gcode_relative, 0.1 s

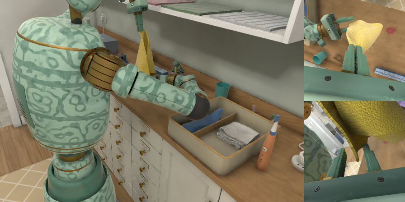R 413 12 130, -44 89 -10, 85 37 -37, 34. L 417 85 351, 0 -27 -96, 0 96 -27, 3. Base. Camera -200 -855 600, 52 70 -49, 81 -58 3

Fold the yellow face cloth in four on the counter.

T1 G91 G1 X-2.4 Y5.1 Z-0.3 A0.0 B0.0 C0.0 S31.6
T2 G91 G1 X0.0 Y0.0 Z0.0 A0.0 B0.0 C0.0 S3.3
